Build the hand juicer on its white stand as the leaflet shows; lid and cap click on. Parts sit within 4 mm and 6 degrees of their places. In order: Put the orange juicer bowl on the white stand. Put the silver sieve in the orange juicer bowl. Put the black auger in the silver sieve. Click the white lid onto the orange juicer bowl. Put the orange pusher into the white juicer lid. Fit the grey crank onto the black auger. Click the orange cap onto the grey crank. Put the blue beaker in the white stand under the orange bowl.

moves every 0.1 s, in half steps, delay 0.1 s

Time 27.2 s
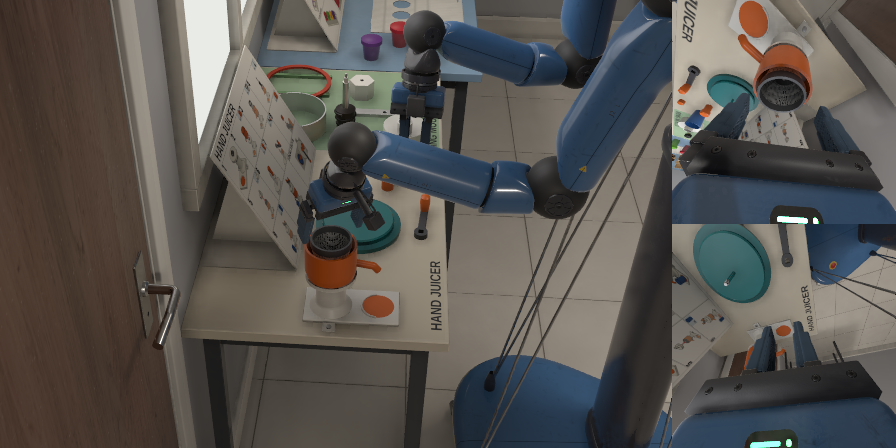C539 R539747616493596474597500475028e619714641 L502751561485594531410500456092e589710535

R469496601500536500500 L504504406
R469494596500536500500 L504520402
R470494593500536500500 L505532403
R472494593501538502500 L504538406
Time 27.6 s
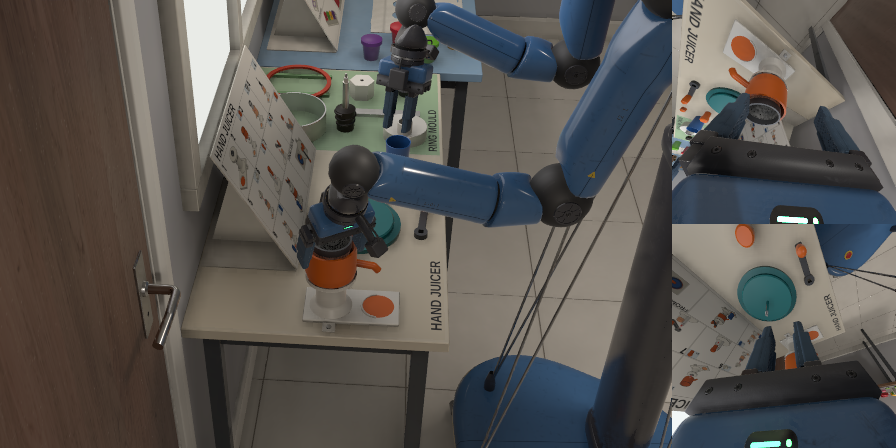C539 R533746638486596475587499451032e615714641 L503753540485594531410500456092e590710530

R472494593501538502500 L503538415
R471494591498538501500 L502532424
R473492588499538503500 L502524439
R473492588501538502500 L500518457
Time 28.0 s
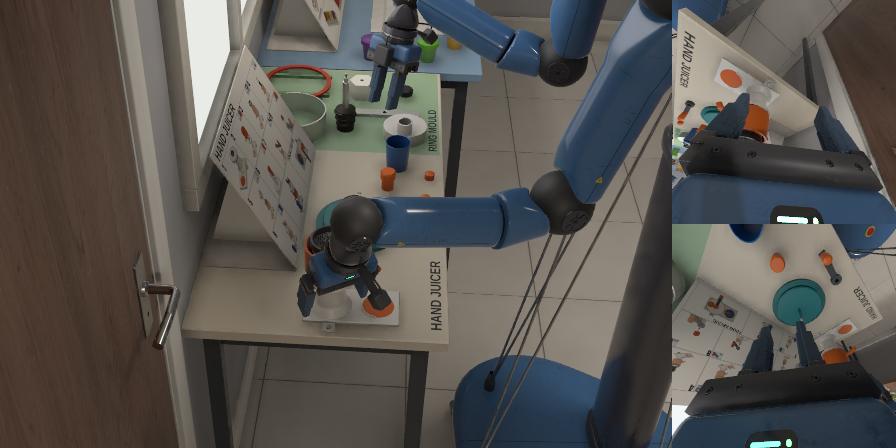C539 R526744660477595479567499425034e609713644 L503762520486594531410501457092e588709525

R473492590501536502500 L500510478
R476492591501536502500 L500502494
R476494591501538502500
R472496593501538502500
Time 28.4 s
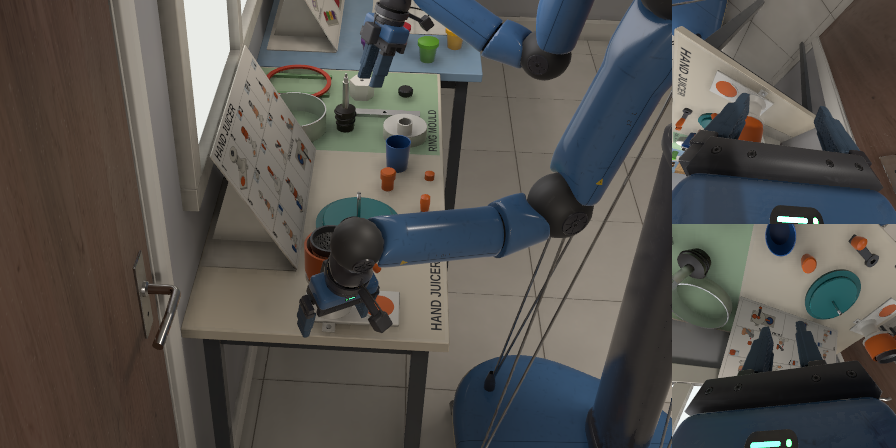C539 R521743678472595485546500411034e602712650 L503763517485594531410500456092e588709524

R472500597501536502500
R473504599501536502500
R473514599501536502500
R472526597501534502500
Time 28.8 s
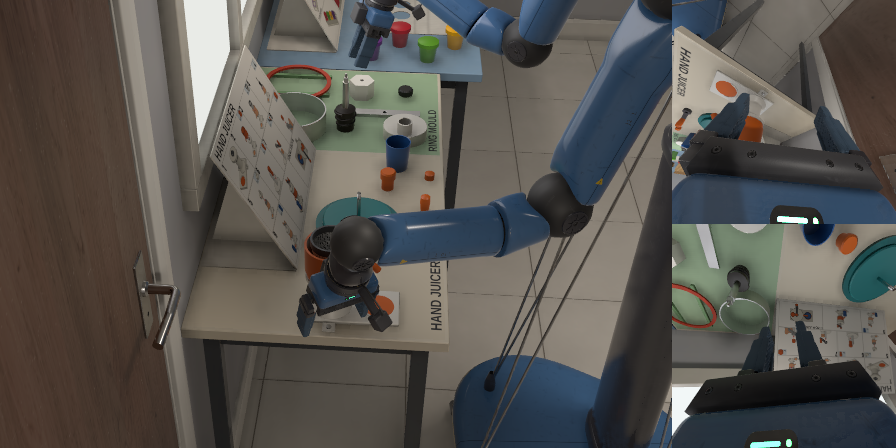C539 R514744702467594494517500401034e594709658 L503763518485594531410500456092e588709524

R474540588501530502500
R480550575501526502500
R487554548501520502500
R494550522501512502500
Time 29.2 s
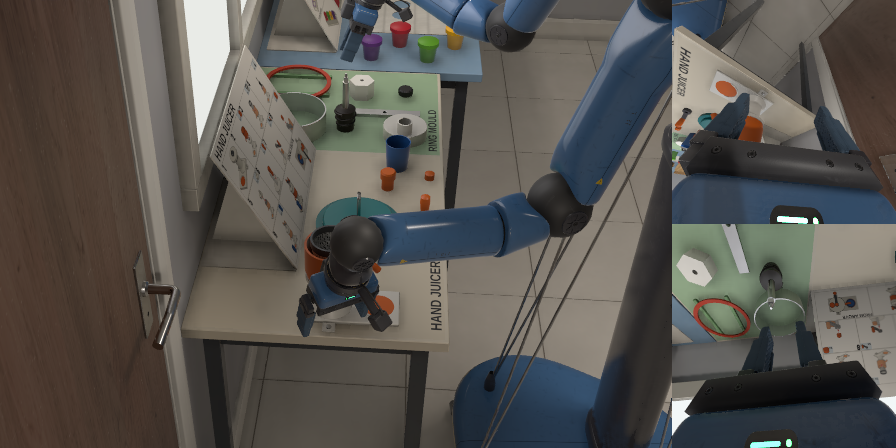C539 R509753718466594500498499400034e589706665 L503763518485594531410500456092e588709524

R498530505503506501500
R500508500
hold
hold
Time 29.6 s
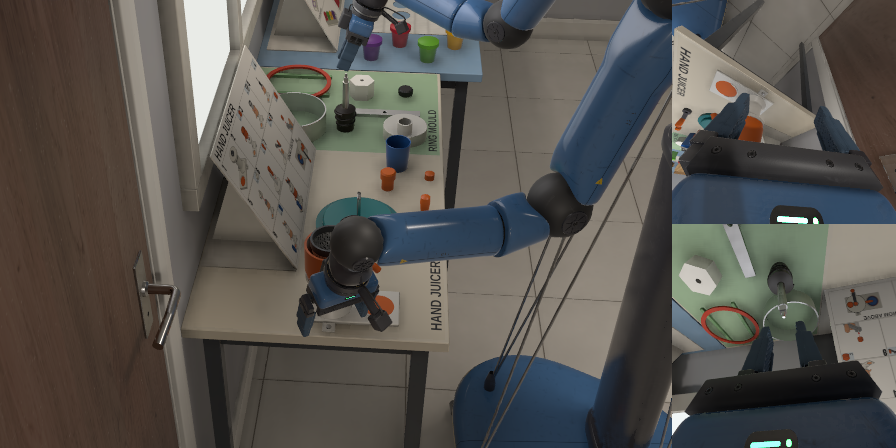C539 R509759719466594502494500400034e589706665 L503763518485594531410500456092e588709524

R502510499500506500500
R502518499498514501500
R501524497498516501500
R499528498500514500500
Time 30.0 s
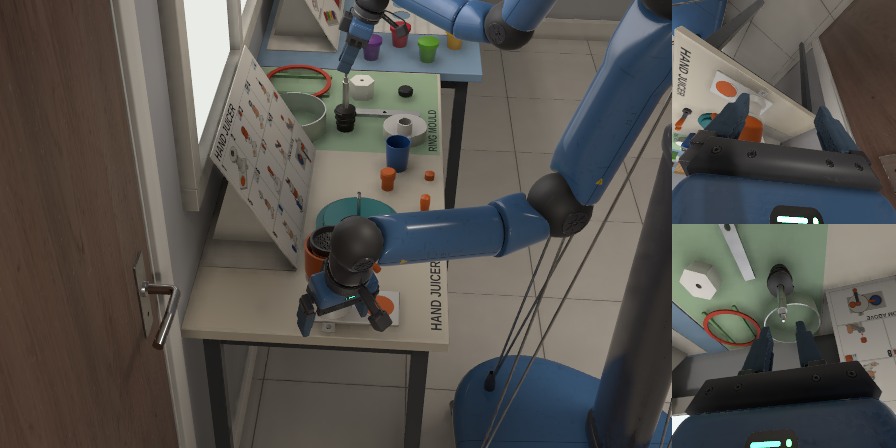C539 R509761719465594504487499401034e590707664 L503763518485594531410500456092e588709524

R500530500
R500526500
R500516500
hold
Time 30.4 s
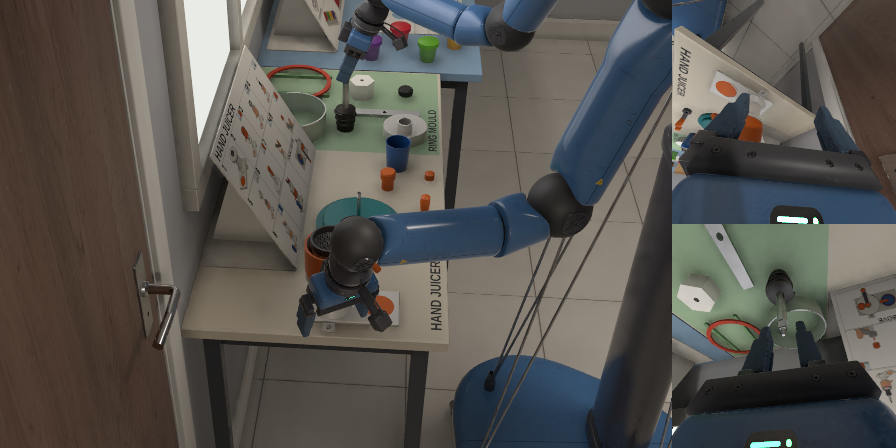C539 R509767719466594506483500402034e590707664 L503763518485594531410500456092e588709524

hold
R502498499500500500466
hold
hold
hold
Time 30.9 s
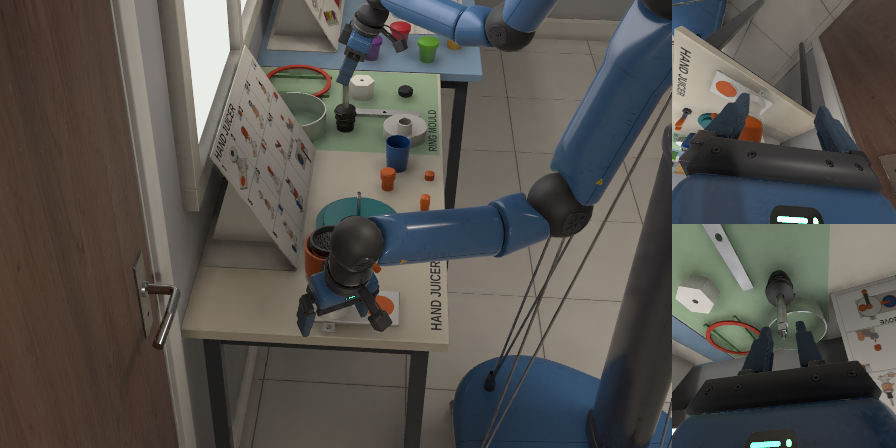C539 R509768719466594506483500402030e590707664 L503763518485594531410500456092e588709524

hold
hold
hold
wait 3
R499478498
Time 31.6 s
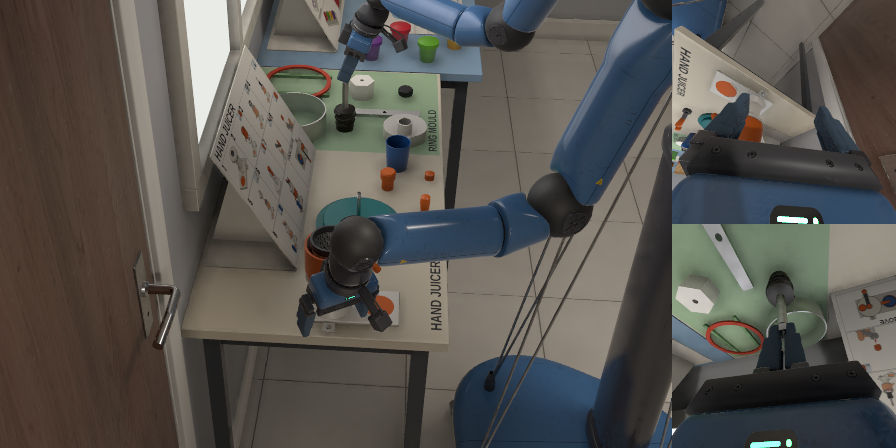C539 R509768719466594506483500402010e590707664 L503763518485594531410500456092e588709524

R499456492
R499444475
R498442451
R497444428
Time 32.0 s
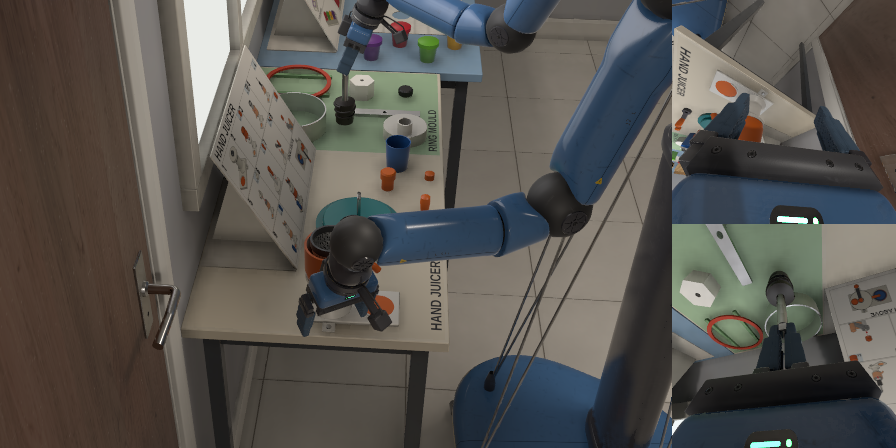C539 R509759715466594506483500402010e592708661 L503763518485594531410500456092e588709524

R495450412
R494458403
R493464402
R493468400500498500500
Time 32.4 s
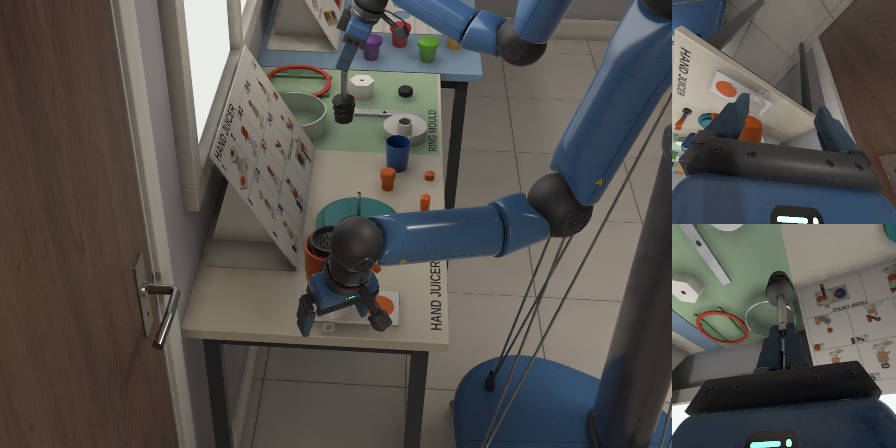C539 R508748695466594506483500402010e596711652 L503763518485594531410500456092e588709524

R491468400
R491470400498498501500
R490470399498496501500
R492470398
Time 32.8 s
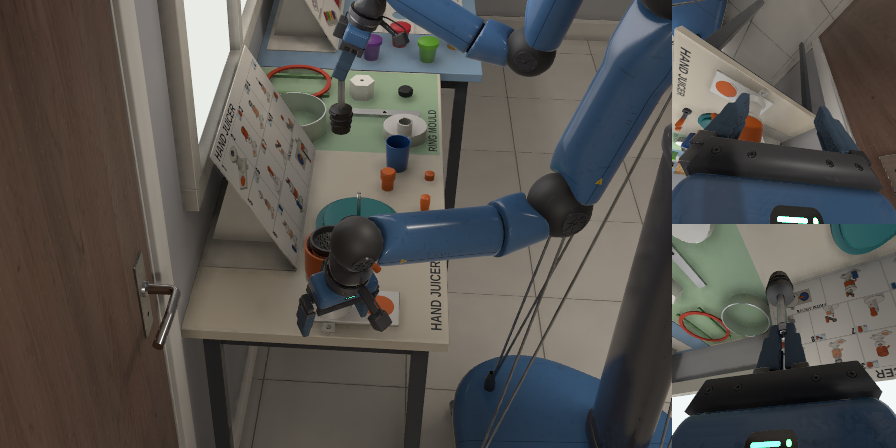C539 R506742673466594506484500401010e598712646 L503763518485594531410500456092e588709524

R491470400500498500500
R490470399500496500500
R488470399
R488470399498498501500
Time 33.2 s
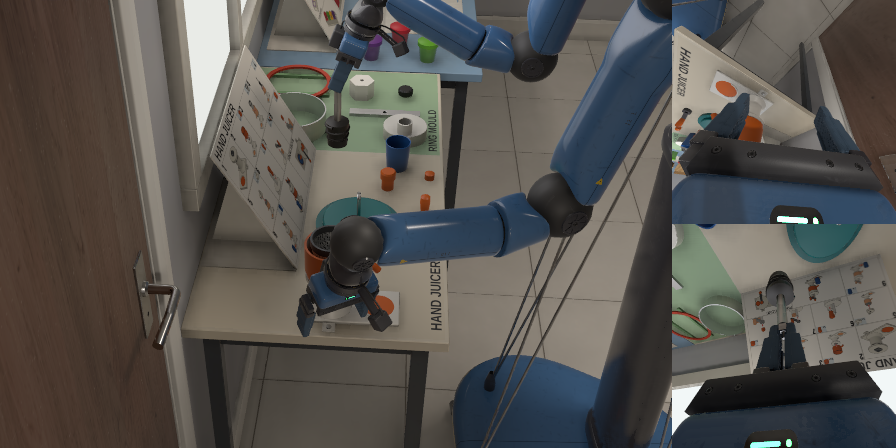C539 R504735651466594505486501401010e596711642 L503763518485594531410500456092e588709524

R490470399498496501500
R493470400
R493470400500496500500
R493470400
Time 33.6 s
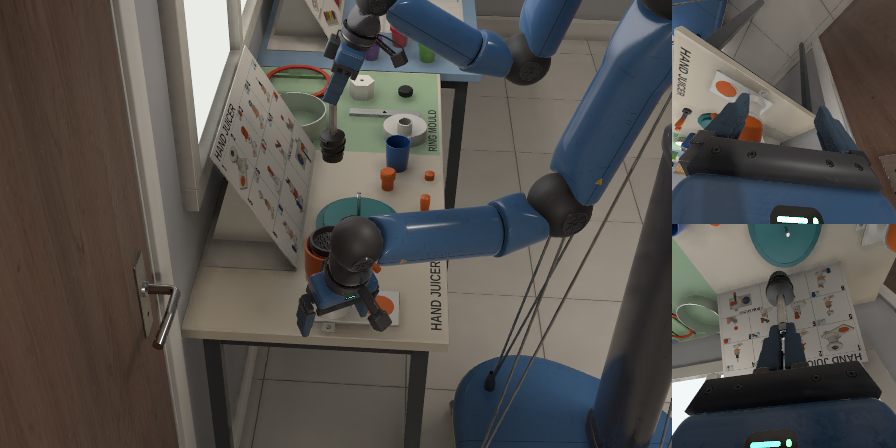C539 R501728625466594504489500401010e591710636 L503763518485594531410500456092e588709524

R494470399498496501500
R496470398
R497470400
R499472399500498500500
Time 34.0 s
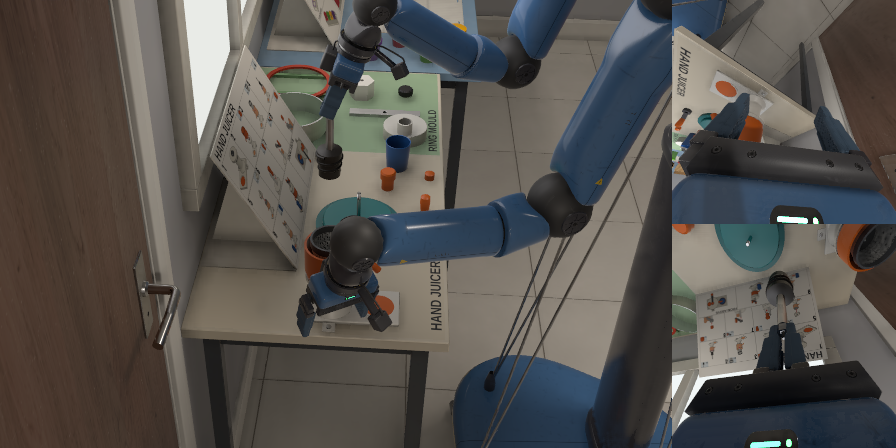C539 R500723606466594503490500400010e584707627 L503763518485594531410500456092e588709524

R501472399500496500500
R503476398
R503480398498498501500
R505490403
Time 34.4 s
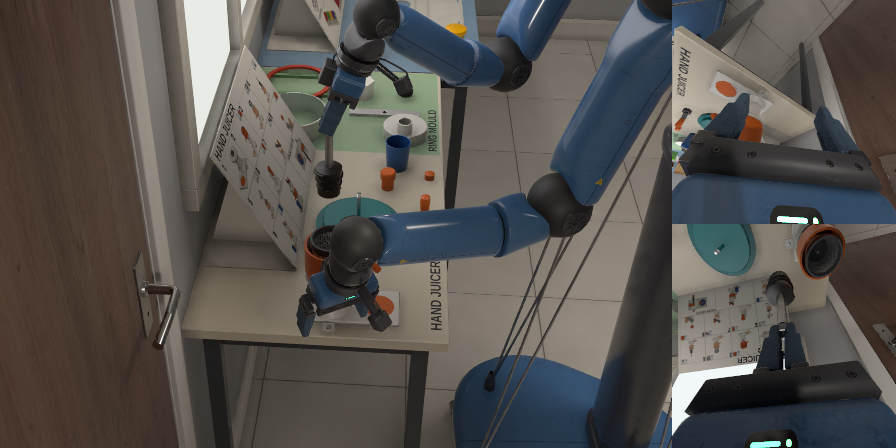C539 R500718583466594503492500400010e579702616 L503763518485594531410500456092e588709524

R505500414500498500500
R505514436
R503528458
R501546480
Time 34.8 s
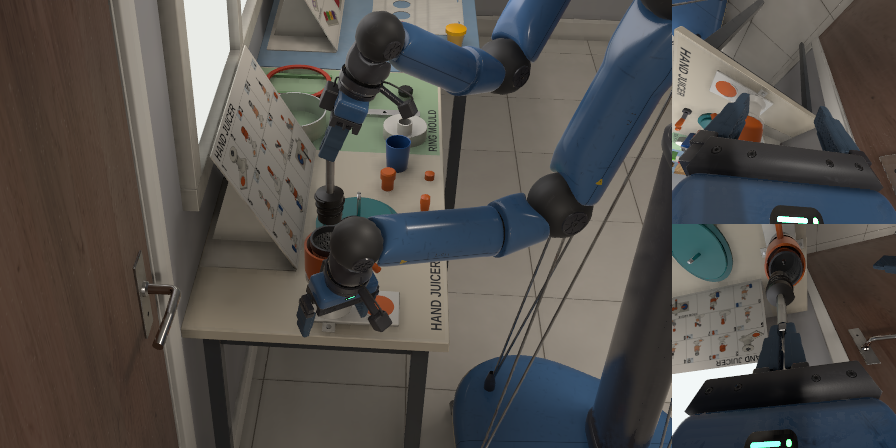C539 R501719566466594503493500400010e578699609 L503763517485594531410500456092e588709524

R502558495
R503558501
R501550502
R501526502
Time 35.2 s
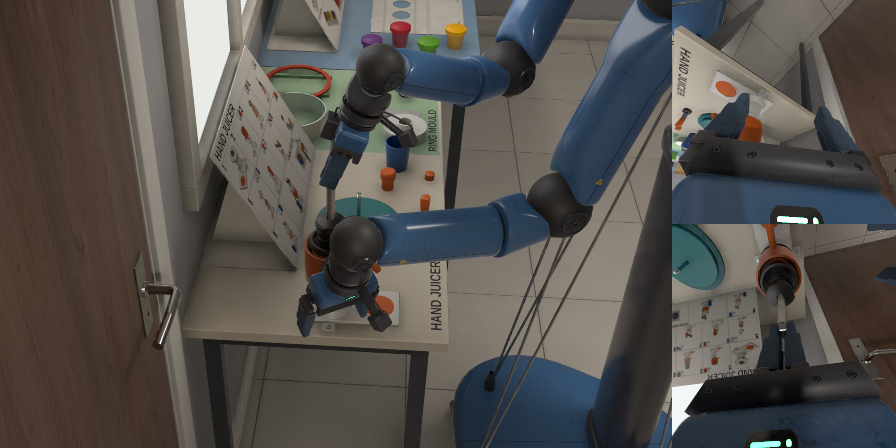C539 R501733564466594502493500400010e581701611 L503763518485594531410500456092e588709524

R503508501
hold
hold
hold
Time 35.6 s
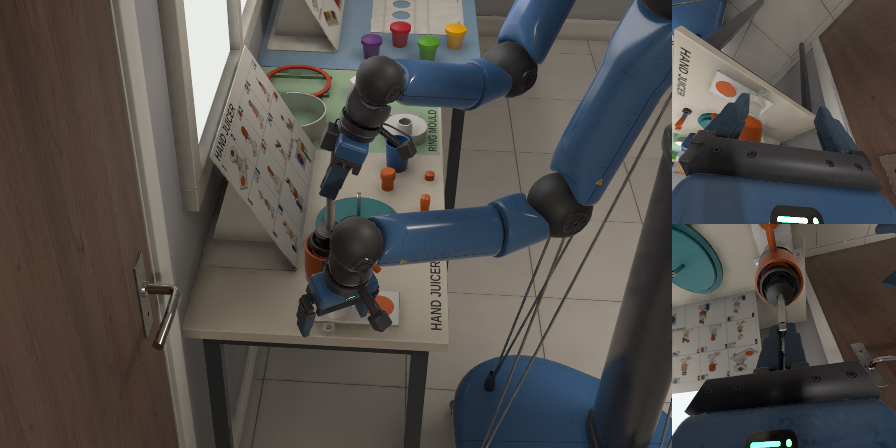C539 R501734564466594503493500400010e581701611 L503763518485594531410500456092e588709524

hold
R500496500
hold
R501496502
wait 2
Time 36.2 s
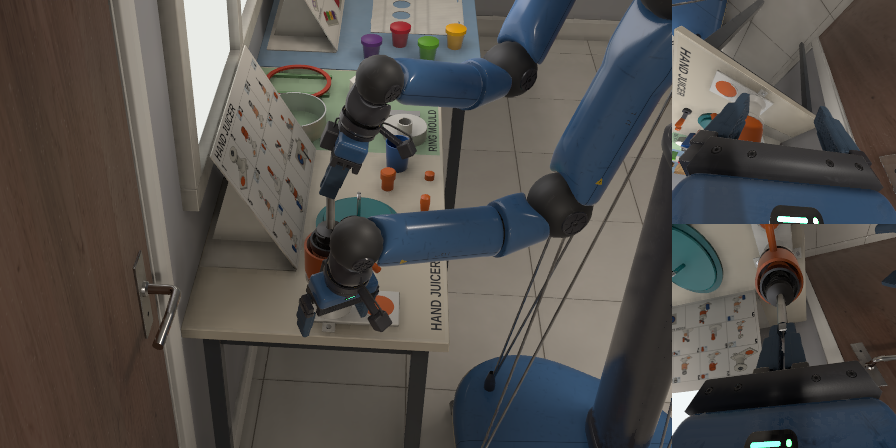C539 R501734565466594503493500400010e581701611 L503763518485594531410500456092e588709524

R502498499
R502500499
R500506500
R501510502498500501500
R503510501
R503508501
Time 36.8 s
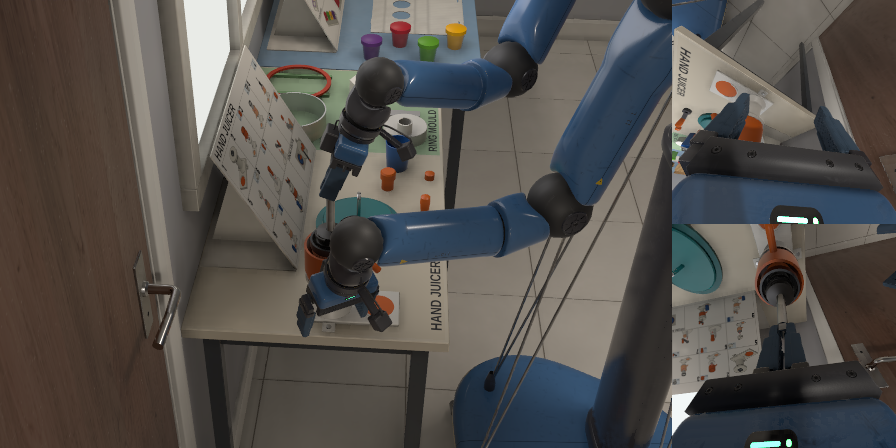C539 R501736565465594502493499400010e582702612 L503763518485594531410500456092e588709524

R500508500
R500510500
R500510500
R502508499
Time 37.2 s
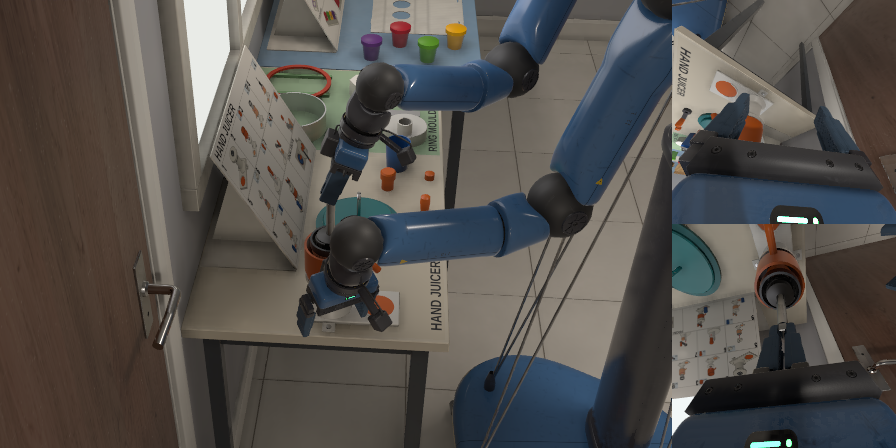C539 R501739565465594502493499400010e582702613 L503763518485594531410500456092e588709524

R502508499
R502510499
R501506502
hold
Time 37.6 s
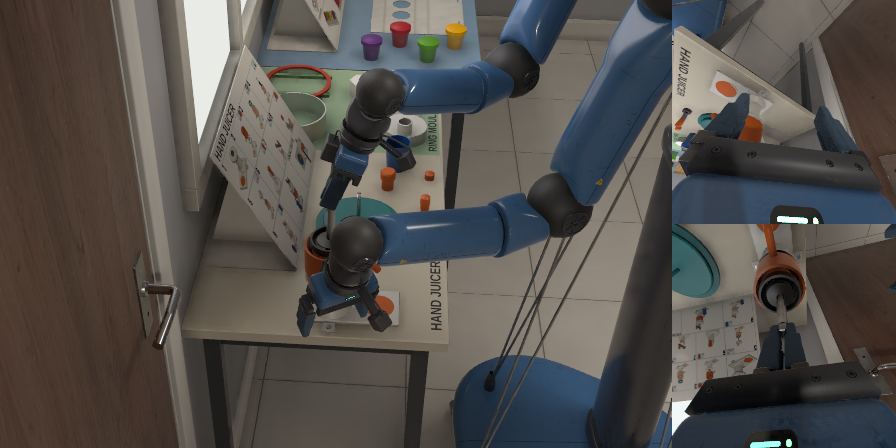C539 R501741565465594502493499400010e582702613 L503763518485594531410500456092e588709524

hold
hold
R502500499500500500520
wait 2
R500500500
hold
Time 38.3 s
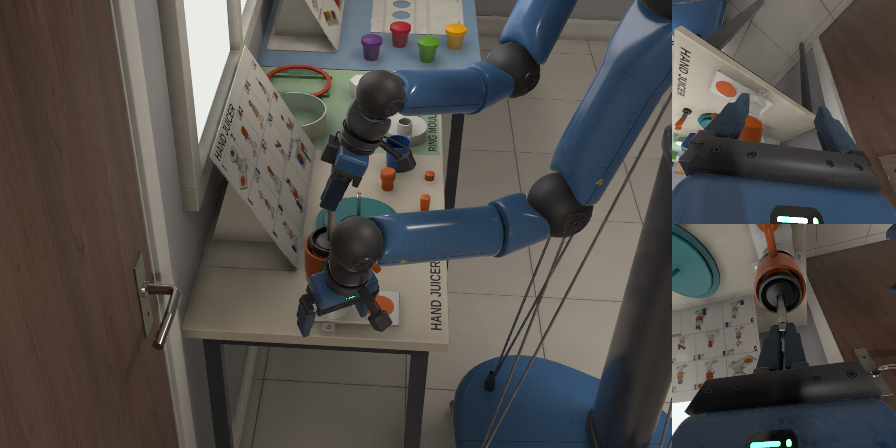C539 R501741565465594502493499400029e582702613 L503763518485594531410500456092e588709524

hold
hold
hold
R500476500
R501454502500498500500
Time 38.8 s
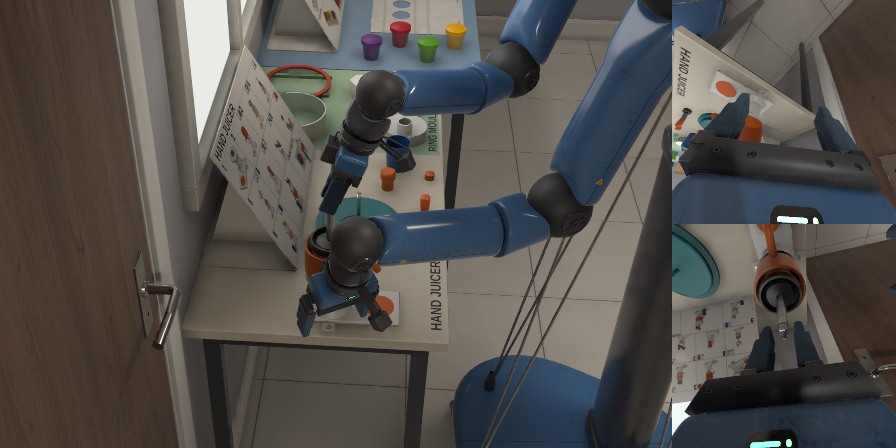C539 R501737565465594502493499400030e582702613 L503763518485594531410500456092e588709524

R504450511499494498500
R510456524501492497500
R516466545501488497500
R520478567500484496500
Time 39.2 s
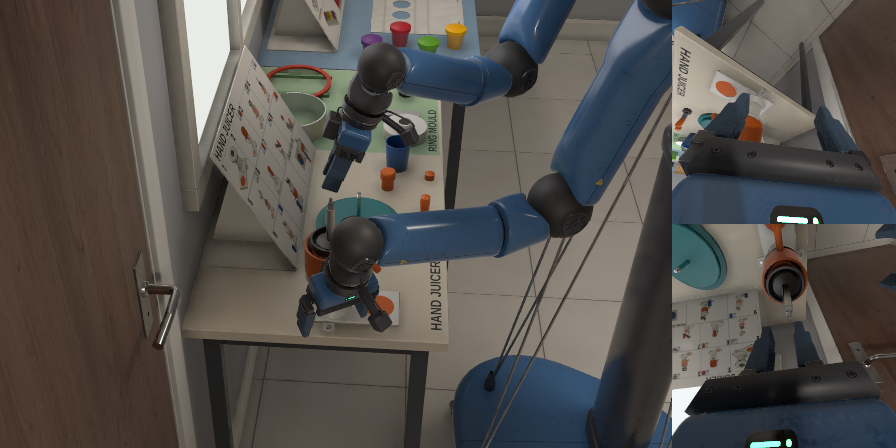C539 R503729570467594500499499400030e582703615 L503763517485594531410500456092e588709524

R526494587500480496500
R530506598500478496500
R533516599502474493500
R532520597503472492528
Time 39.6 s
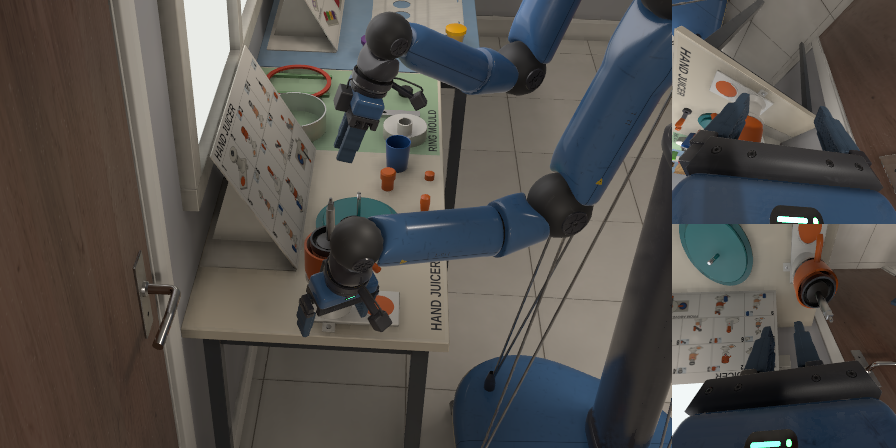C539 R509730591471596494517499401030e590709627 L503763518485594531410500456092e588709524

R530524598503472492500
R530528598502470493500
R531530595503468492500
R531532595504468494500
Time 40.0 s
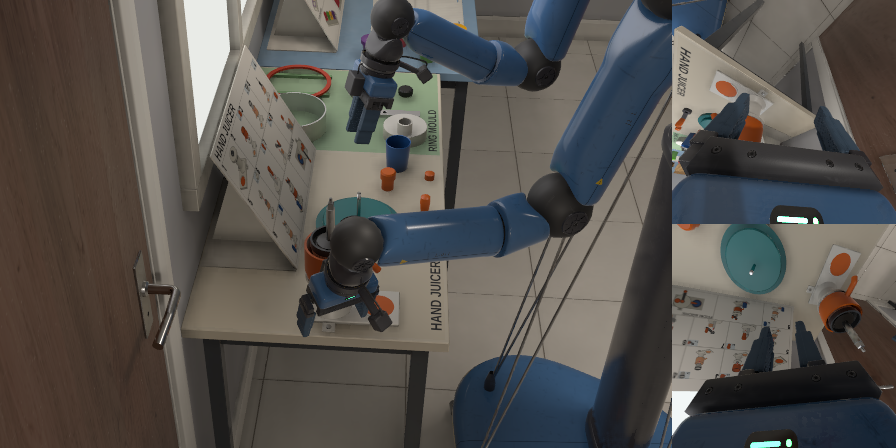C539 R516736612478597490539499408047e599712636 L503763518485594531410500456092e588709524

R529534596504468494500
R529536596506466493500
R531538595506466493500
R531538595506466493500
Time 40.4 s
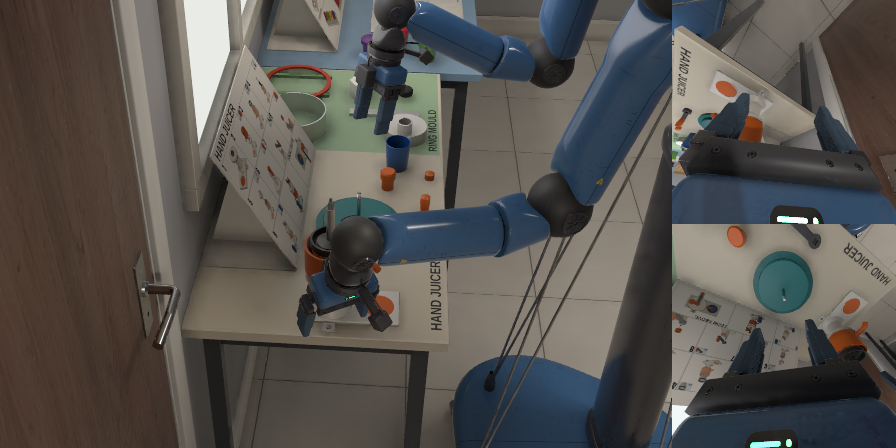C539 R523744634486598488561499421058e607713641 L503763518485594531410500456092e588709524

R529538596509466494500
R529538596509466494500
R529538596507466495500
R530538598507466495500
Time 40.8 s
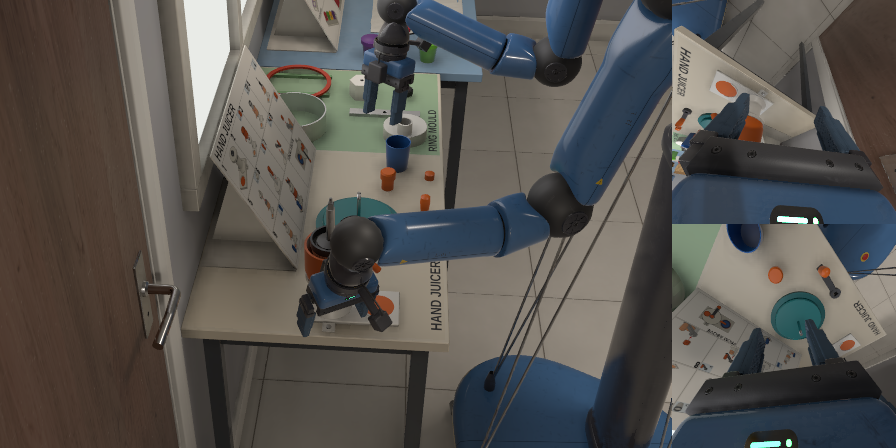C539 R530752655493599489580499439058e609714643 L503763518485594531410500456092e588709524

R530536598509468496500
R528534599509470496500
R528536599509470496500
R528538599508470499500
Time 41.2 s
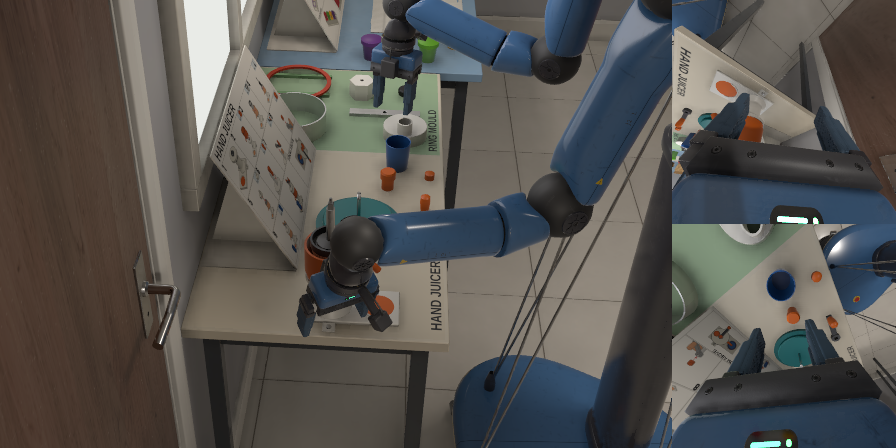C539 R536760676497600493592500460058e609713645 L503763518485594531410500456092e588709524

R529542596508472499500
R528546592507476497500
R525552585508478499500
R521558574508480499500
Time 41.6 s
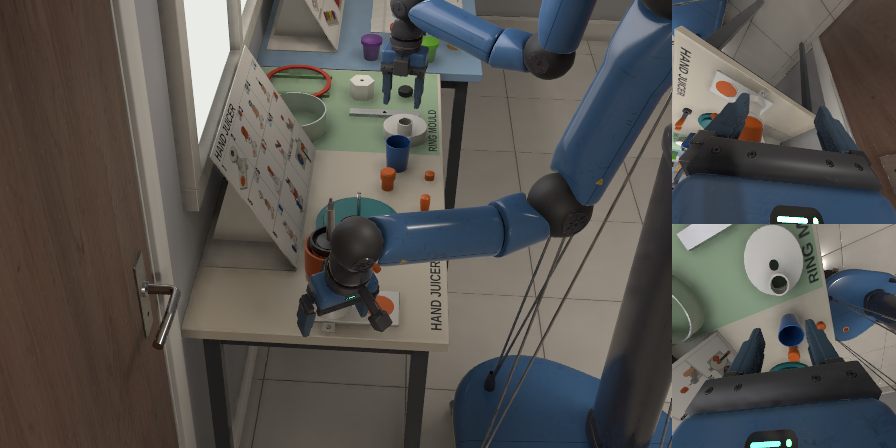C539 R544773698499600497598500480058e607713649 L503763518485594531410500456092e588709524

R511558549506484500500
R504550526504490500500
R502530510504496499500
hold
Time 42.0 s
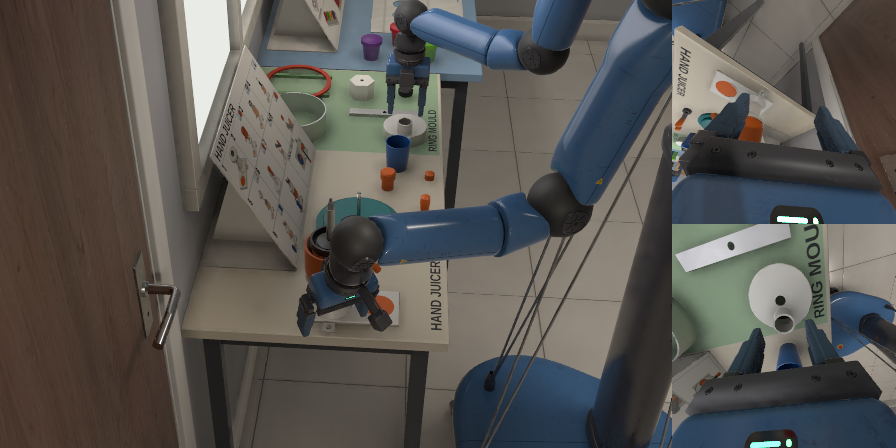C539 R545782703500600499599500486058e605712652 L503763518485594531410500456092e588709524

hold
hold
hold
hold
R500516500
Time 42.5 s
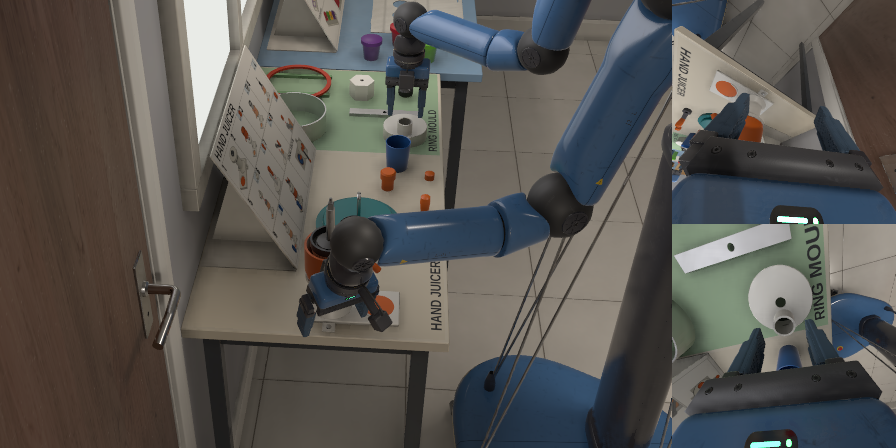C539 R545781703500600500599500486058e605712652 L503763518485594531410500456092e588709524

R502532499501498502500
R502538499
R499538498500500500500
R498532501
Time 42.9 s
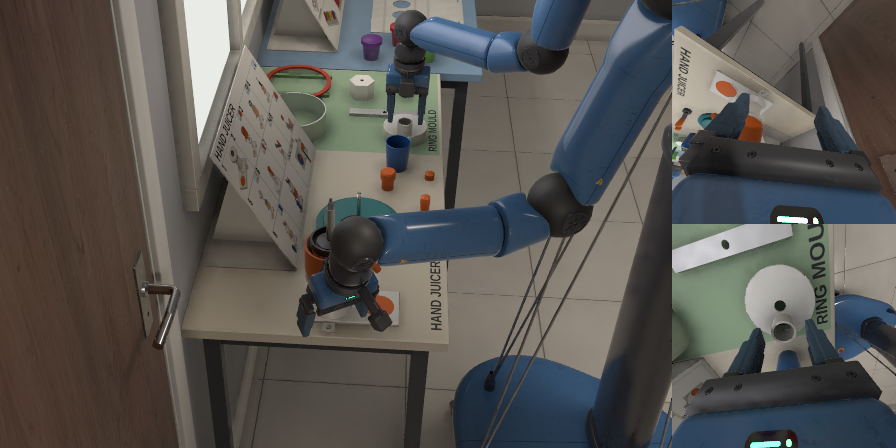C539 R545789703500600500599500487058e604712652 L503763518485594531410500456092e588709524

R500524500
R502512499
hold
hold
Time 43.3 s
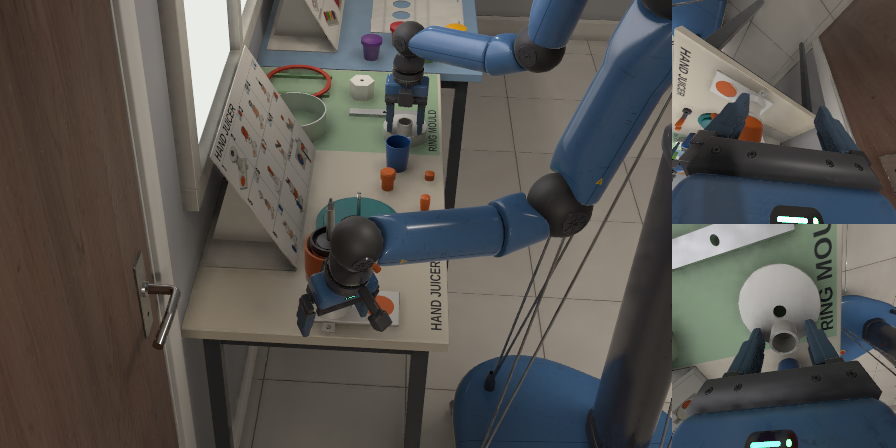C539 R545793703500600500599500487058e603712653 L503763518485594531410500456092e588709524

R500500500500500500460
R500500500500500500460
R500500500500500500460
hold
R500500500500500500460
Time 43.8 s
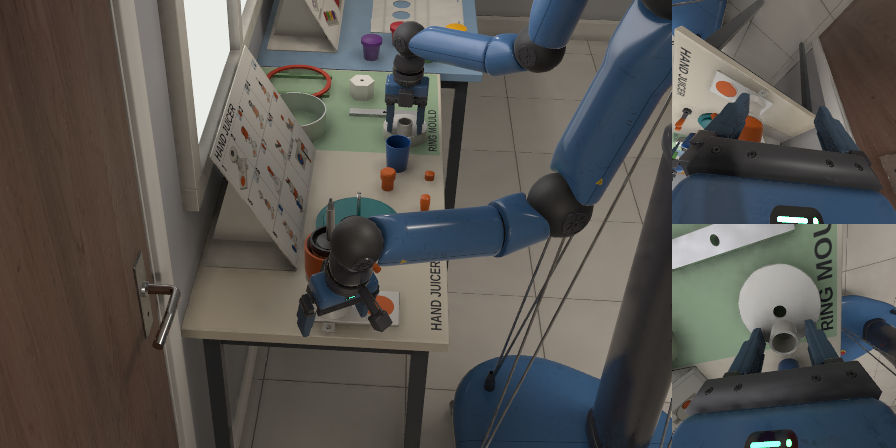C539 R545793703500600500599500487035e603712653 L503763518485594531410500456092e588709524

R500498500500500500465
hold
hold
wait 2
R499476498
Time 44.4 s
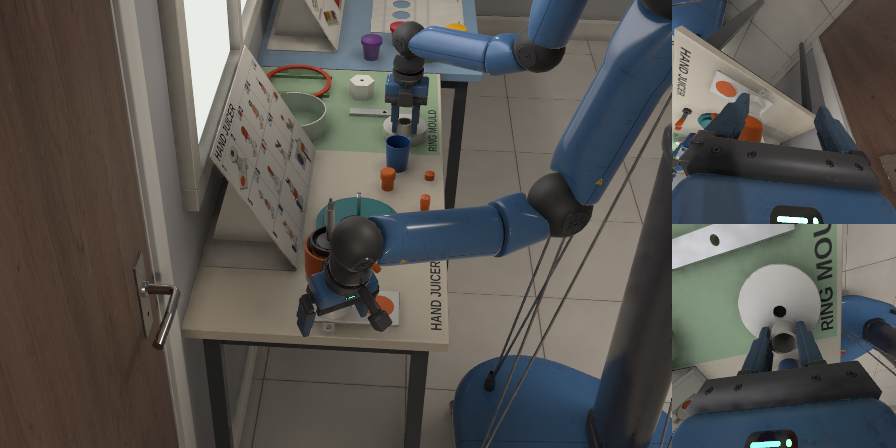C539 R545793703500600500599500487034e603712653 L503763518485594531410500456092e588709524

R498452494500502500500
R489436483500508500500
R479430468500512500500
R466430451500516500500
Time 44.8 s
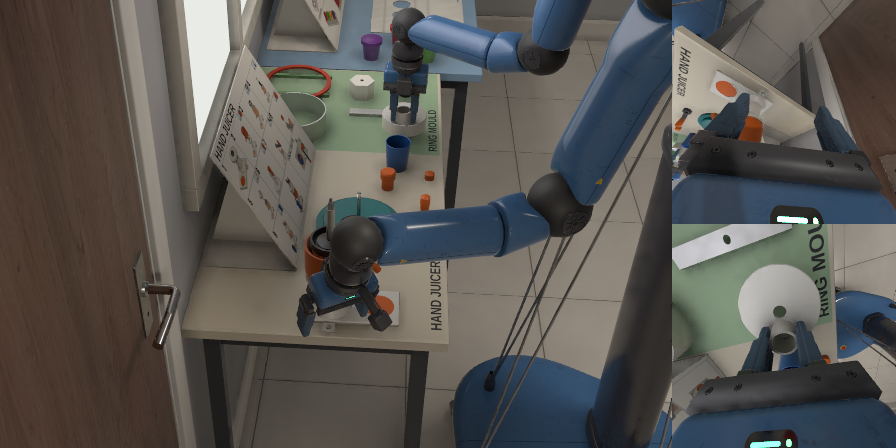C539 R541778698500600501598500480034e605713650 L503763518485594531410500456092e588709524

R455438436498518501500
R450446427498520501500
R446452424499524498500
R443458421499524498500
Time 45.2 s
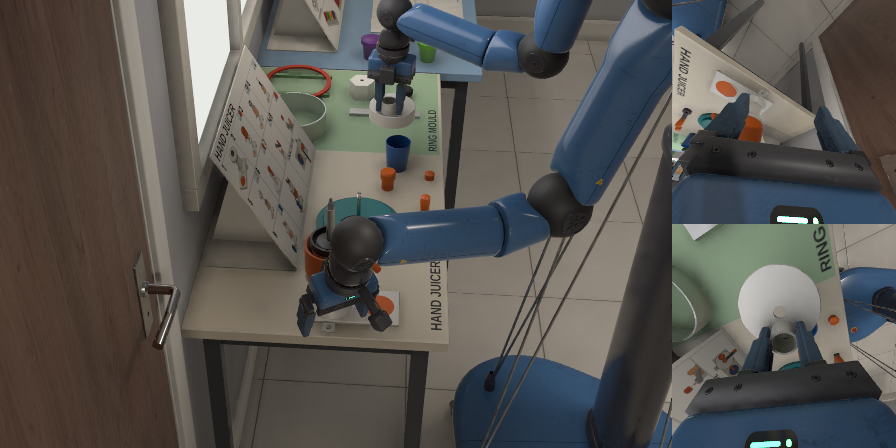C539 R532767684500600501594500466034e603712648 L503763518485594531410500456092e588709524

R440462420498524501500
R440464420499526503500
R442464420498528501500
R442466420500528500500
